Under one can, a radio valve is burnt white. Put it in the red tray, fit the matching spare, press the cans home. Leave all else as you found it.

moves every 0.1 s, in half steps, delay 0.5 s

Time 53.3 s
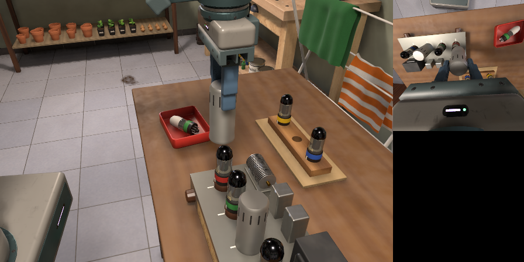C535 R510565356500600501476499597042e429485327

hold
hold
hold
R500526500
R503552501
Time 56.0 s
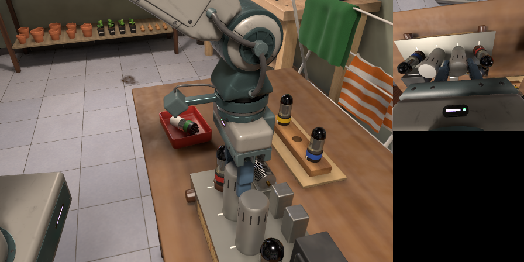C535 R514593343501600500476500597042e441489324

R500496500501500502511
hold
R500498500
R500500500498500501500
R500496500
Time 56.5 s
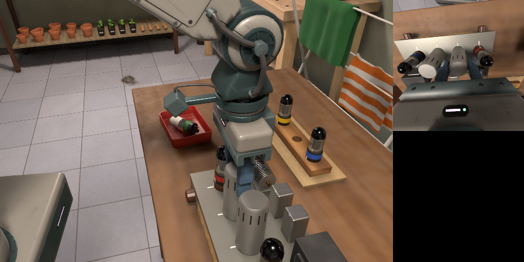C535 R514593343501600500476500597042e440489324

R500476500
R499452498
R493428497
R483416497500500500527
R463418491
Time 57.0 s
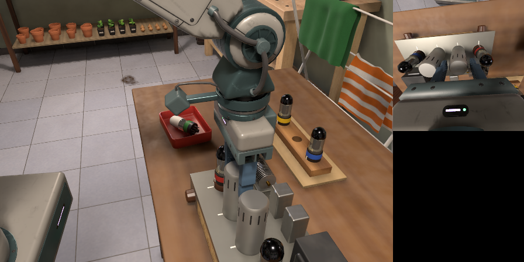C535 R514592343500600500476500597053e440489324

R442430485
R425448480
R420462481
R431476483
R451484487
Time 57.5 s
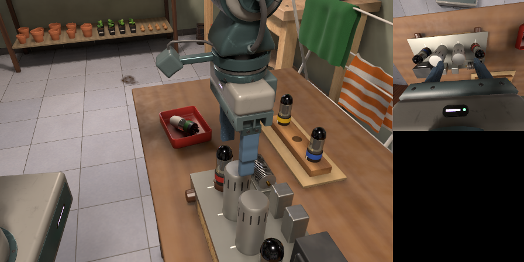C535 R512577343500600500476500597080e433486324

R474492493
R491496497
hold
hold
hold
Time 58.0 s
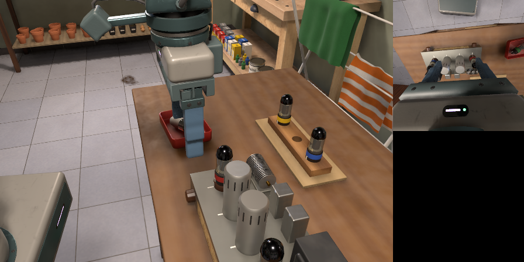C535 R494565338501600500476500597080e411483325

hold
hold
hold
hold
hold
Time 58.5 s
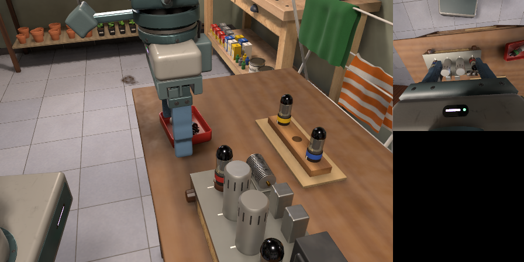C535 R492565338500600500476500597080e408482326

hold
hold
hold
hold
hold
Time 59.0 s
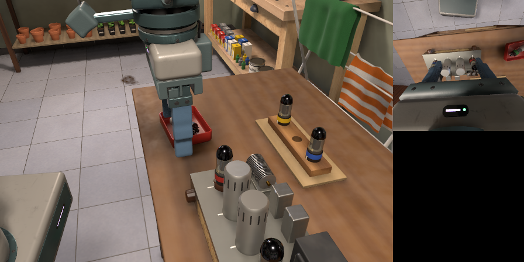C535 R492565338500600500476500597080e408482326

done
